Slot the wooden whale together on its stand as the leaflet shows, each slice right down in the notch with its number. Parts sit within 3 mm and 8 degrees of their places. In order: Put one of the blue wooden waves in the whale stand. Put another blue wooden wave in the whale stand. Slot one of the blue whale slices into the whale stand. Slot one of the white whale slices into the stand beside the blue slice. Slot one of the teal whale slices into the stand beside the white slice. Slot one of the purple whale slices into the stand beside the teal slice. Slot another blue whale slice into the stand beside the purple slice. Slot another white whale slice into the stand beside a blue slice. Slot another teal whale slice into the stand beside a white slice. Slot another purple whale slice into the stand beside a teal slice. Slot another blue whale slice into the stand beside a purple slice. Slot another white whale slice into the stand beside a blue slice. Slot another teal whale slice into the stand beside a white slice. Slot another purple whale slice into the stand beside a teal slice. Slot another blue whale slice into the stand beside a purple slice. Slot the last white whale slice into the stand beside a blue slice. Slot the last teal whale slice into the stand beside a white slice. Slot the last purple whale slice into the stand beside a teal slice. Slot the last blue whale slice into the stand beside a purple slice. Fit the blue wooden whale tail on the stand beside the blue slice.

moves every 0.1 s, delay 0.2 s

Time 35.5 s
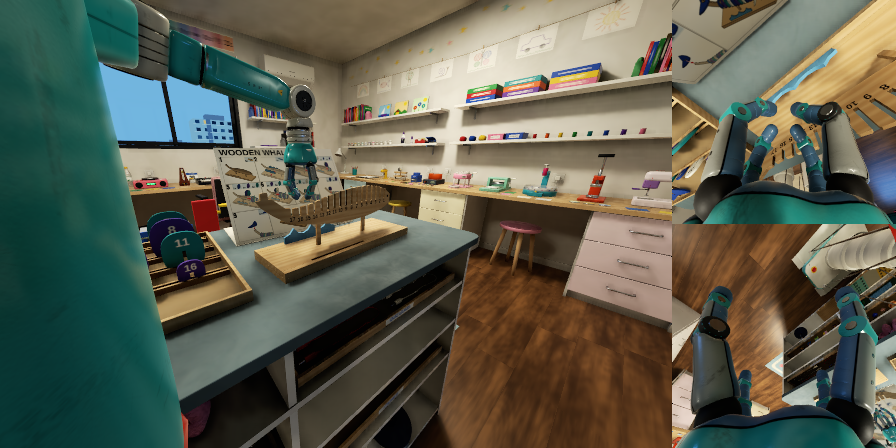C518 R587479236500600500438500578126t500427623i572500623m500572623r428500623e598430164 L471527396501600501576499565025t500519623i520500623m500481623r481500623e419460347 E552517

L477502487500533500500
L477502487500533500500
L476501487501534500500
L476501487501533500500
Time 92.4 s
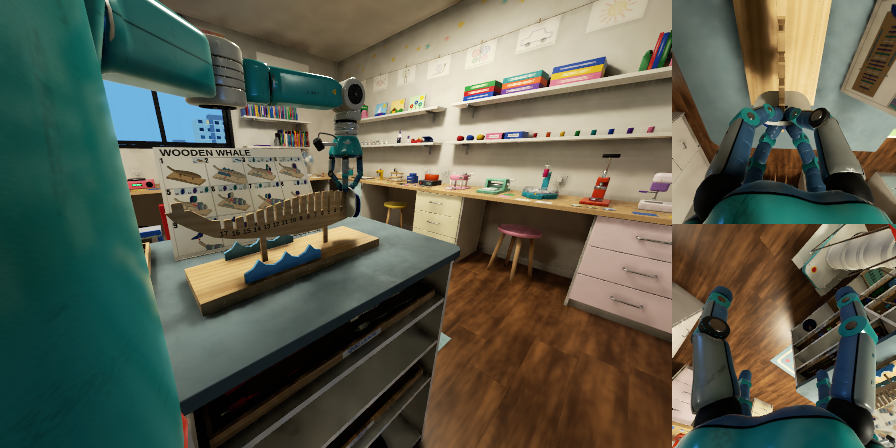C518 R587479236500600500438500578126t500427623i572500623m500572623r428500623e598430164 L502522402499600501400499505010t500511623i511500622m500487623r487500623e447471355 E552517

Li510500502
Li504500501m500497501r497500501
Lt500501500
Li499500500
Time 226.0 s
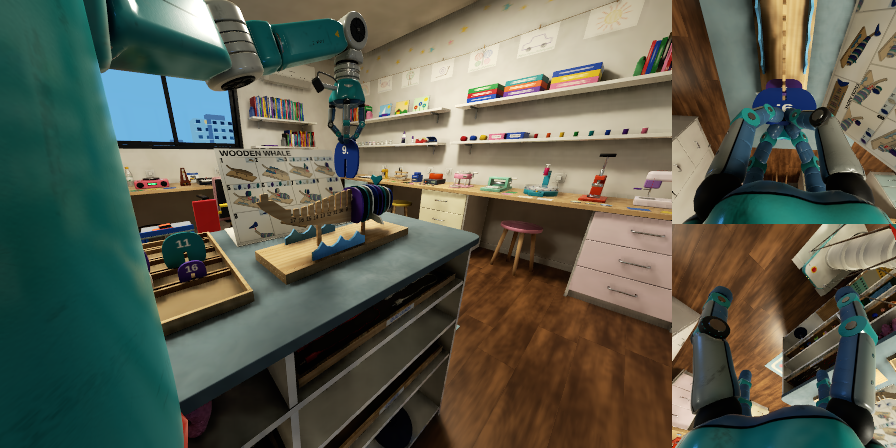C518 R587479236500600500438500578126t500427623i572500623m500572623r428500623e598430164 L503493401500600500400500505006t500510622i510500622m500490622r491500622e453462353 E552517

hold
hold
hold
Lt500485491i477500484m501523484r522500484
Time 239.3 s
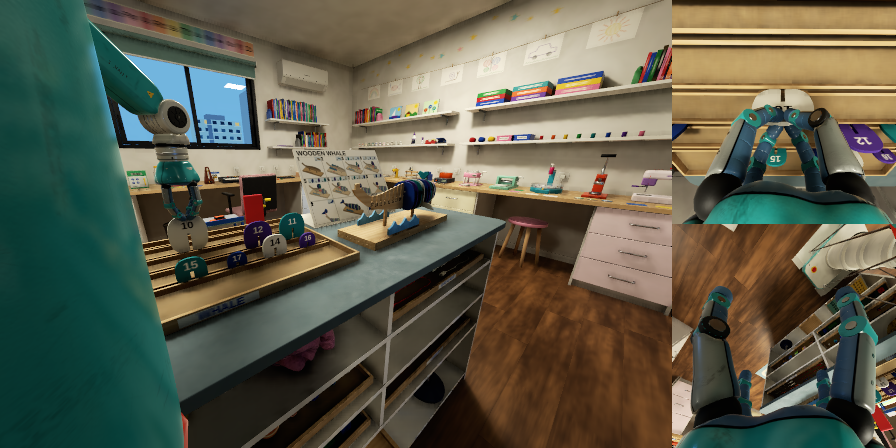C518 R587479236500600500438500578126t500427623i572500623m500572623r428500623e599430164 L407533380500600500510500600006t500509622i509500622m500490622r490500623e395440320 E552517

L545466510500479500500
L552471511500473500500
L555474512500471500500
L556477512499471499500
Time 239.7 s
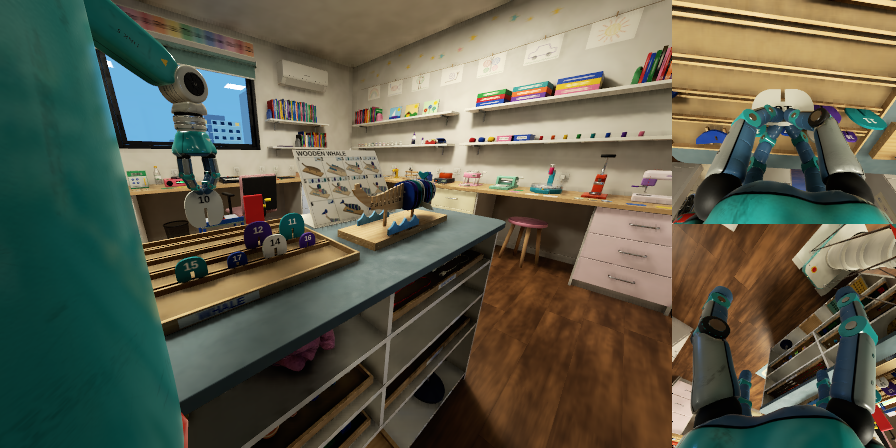C518 R587479236500600500438500578126t500427623i572500623m500572623r428500623e599430164 L423518384500600500489500599006t500509622i509500622m500490622r490500623e398439322 E552517

L556479512499470499500
L557480512500470500500
L558480512500470500500e525547539
L558480513500470499500
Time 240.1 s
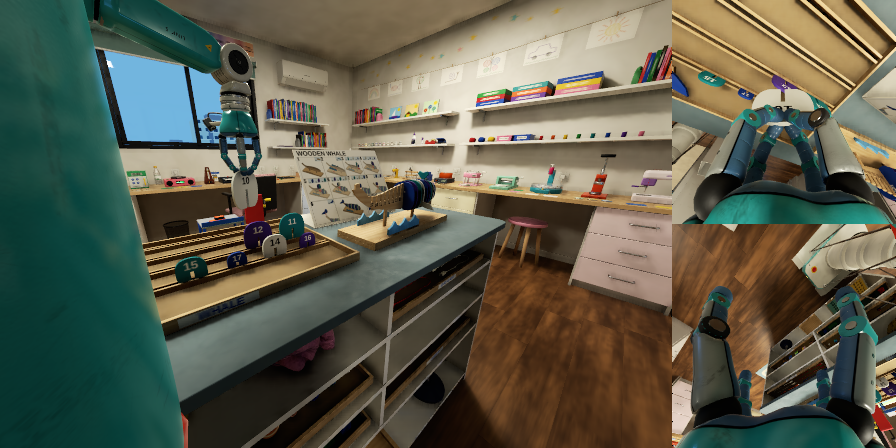C518 R587479236500600500438500578126t500427623i572500623m500572623r428500623e599430164 L447509389500600500449500586006t500509622i509500622m500490622r490500623e403452335 E552517

L558479513500471500500
L556481511500471500500
L558481511500471500500e560506520
L557483511500471500500e559491512
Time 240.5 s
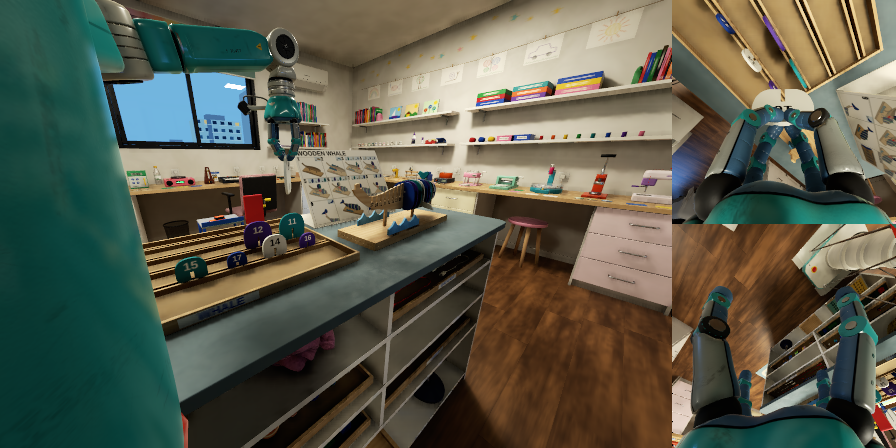C518 R587479236500600500438500578126t500427623i572500623m500572623r428500623e599430164 L472501395500600499417500556006t500509622i509500622m500490622r490500622e423467350 E552517

L554484511501473500500e558485506
L547489509501476500500
L536494507501482500500
L519497504501490500500
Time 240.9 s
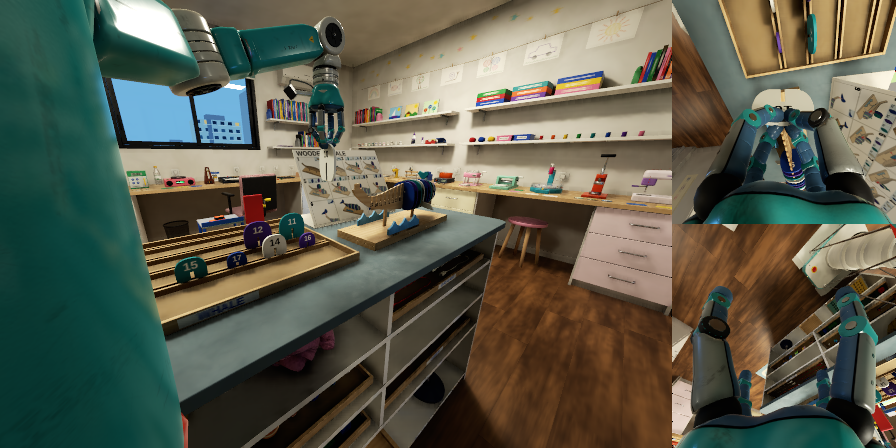C518 R587479236500600500438500578126t500427623i572500623m500572623r428500623e598430164 L496494401500600500402500518006t500509622i509500622m500490622r490500622e448463354 E552517

L505498501
hold
L499498500500500499500
hold
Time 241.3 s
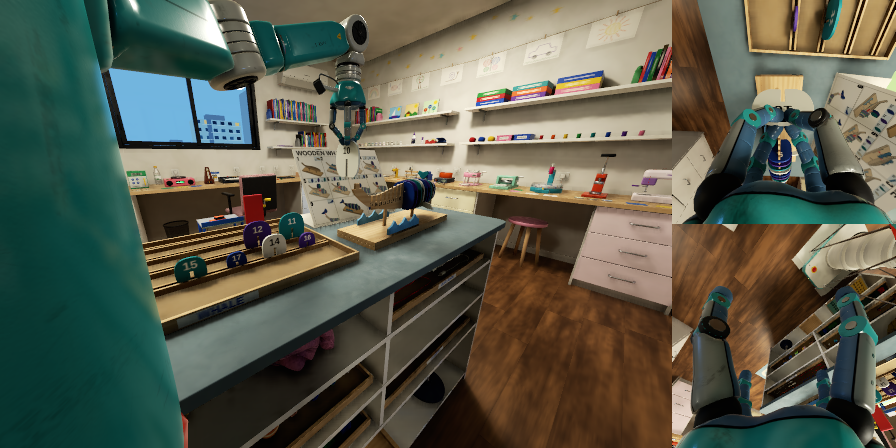C518 R587479236500600500438500578126t500427623i572500623m500572623r428500623e598430164 L503493402499600500400499505006t500509622i509500622m500490622r490500622e455463354 E552517

hold
B501500500
B507500500
L499499499 B518500500
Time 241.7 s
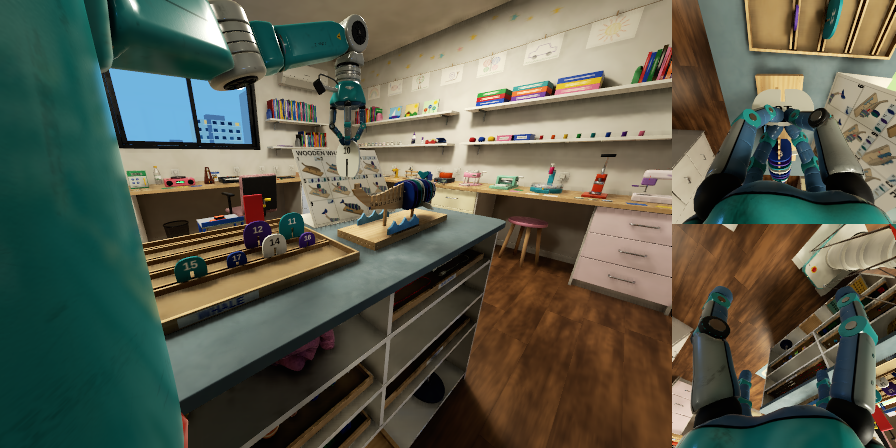C518 R587479236500600500438500578126t500427623i572500623m500572623r428500623e599430164 L503493402500600500400500505006t500509622i509500622m500490622r490500622e455462354 E552517

B531500500
B543500500
B552500500
B559500500
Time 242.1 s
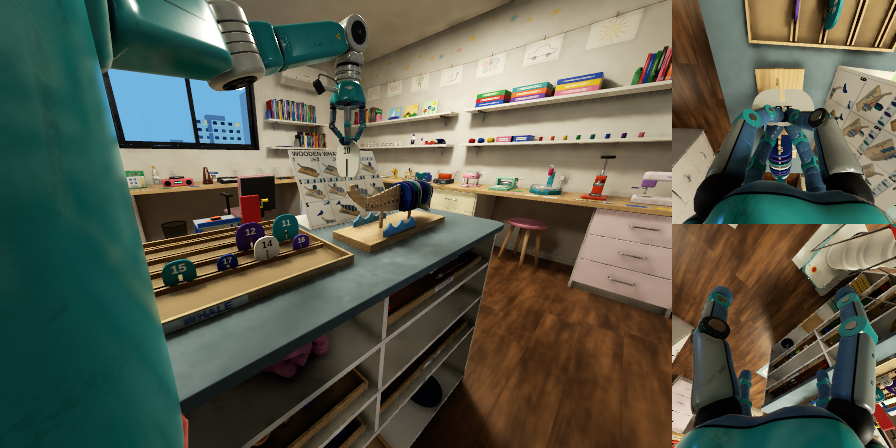C518 R587479236500600500438500578126t500427623i572500623m500572623r428500623e601430166 L503493402500600500400500505006t500509622i509500622m500490622r490500622e457463356 E552517

B562500500
B562500500
B560500500
B553500500
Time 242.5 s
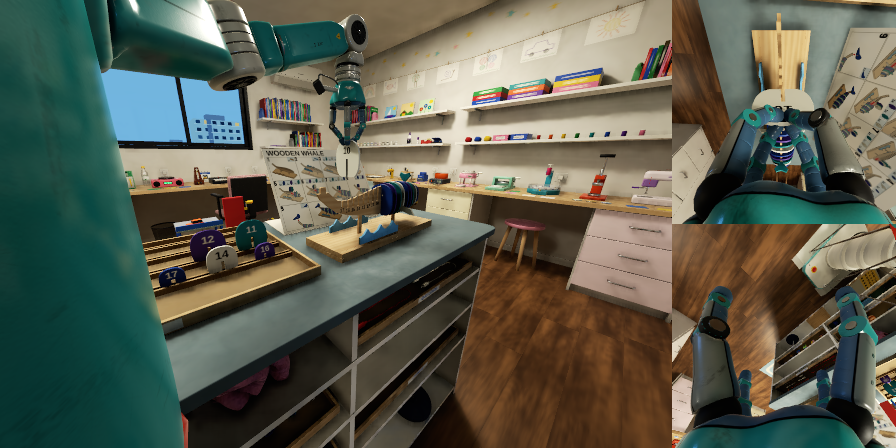C518 R587479236500600500438500578126t500427623i572500623m500572623r428500623e601430166 L503493402500600500400500505006t500509622i509500622m500490622r490500622e457463356 E552517

B543500500
B532500500
Li477501484m499522485r524501484 B519500500
hold
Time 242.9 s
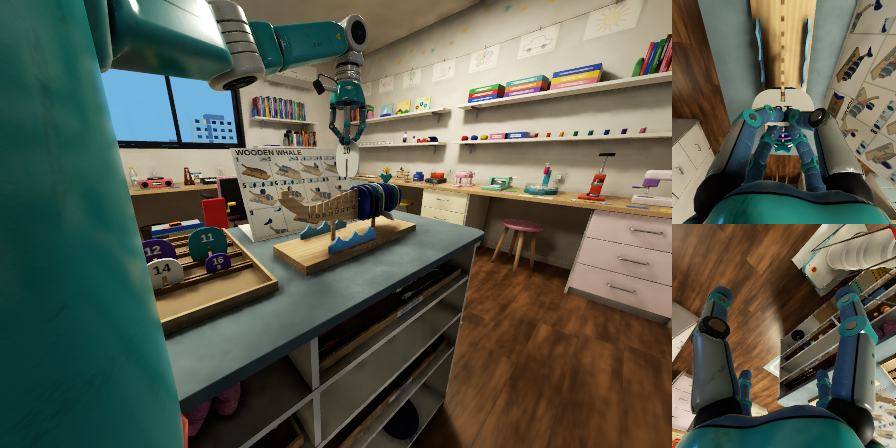C518 R587479236500600500438500578126t500427623i572500623m500572623r428500623e599430165 L503494402500600500400500505006t500509622i509500622m500490622r490500622e455462354 E552517

hold
hold
Li477501484m499522485r524501484
Li477501484m499522485r524501484
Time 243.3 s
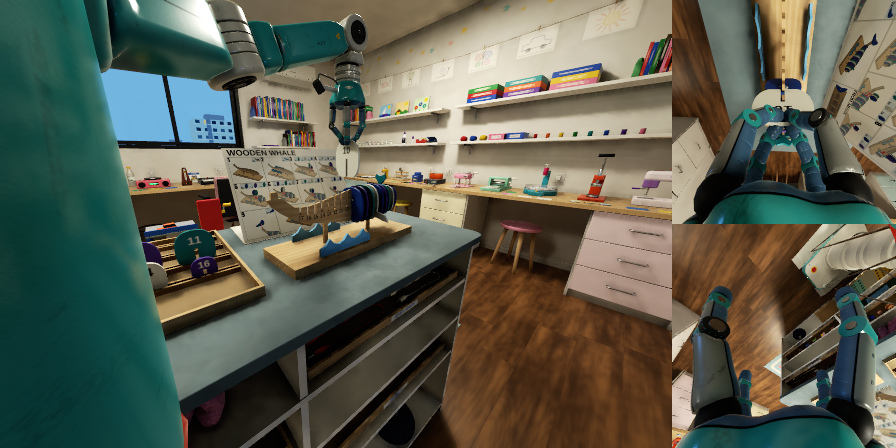C518 R587479236500600500438500578126t500427623i572500623m500572623r428500623e599430164 L503493402500600500400500505006t500509622i509500622m500490622r490500623e455463354 E552517

Li477501484m499522485r524501484
Li477501484m499522485r524501484
Li477501484m499522485r524501484
Li477501484m499522485r524501484
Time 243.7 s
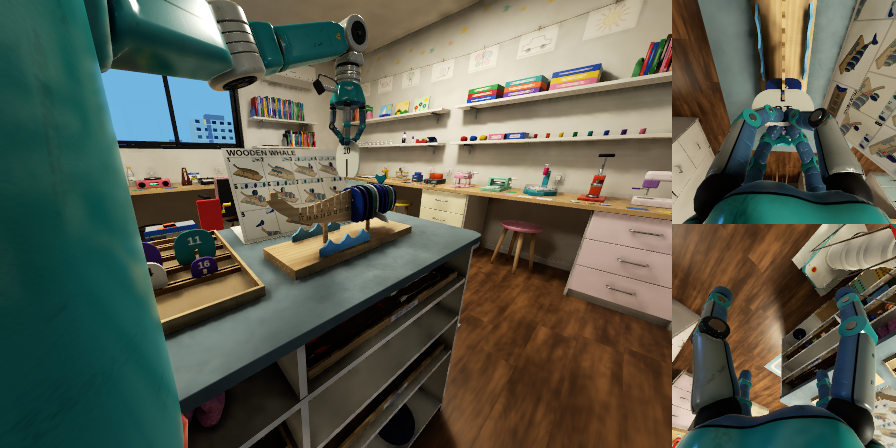C518 R587479236500600500438500578126t500427623i572500623m500572623r428500623e598430164 L503493402500600500400500505006t500509622i509500622m500490622r490500623e454463354 E552517

Li477501484m499522485r524501484
Li477501484m499522485r524501484
Li477501484m499522485r524501484
Li477501484m499522485r524501484
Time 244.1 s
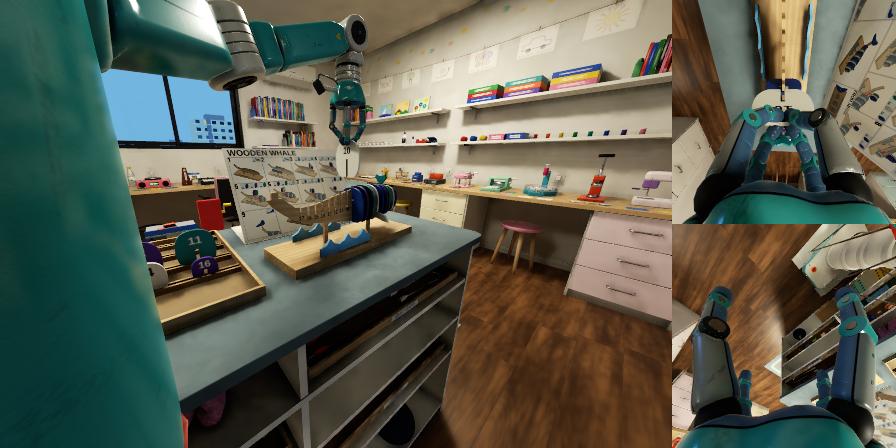C518 R587479236500600500438500578126t500427623i572500623m500572623r428500623e598430164 L503493402500600500400500505006t500509622i509500622m500490622r490500623e454463354 E552517

Li477501484m499522485r524501484
Li477501484m499522485r524501484
Li477501484m499522485r524501484
Li477501484m499522485r524501484
L499503499i477501484m499522485r524501484
L499514498501500501500i477501484m499522485r524501484
L498522497502501501500i477501484m498522485r524501484
L499523498i477501484m498522485r524501484
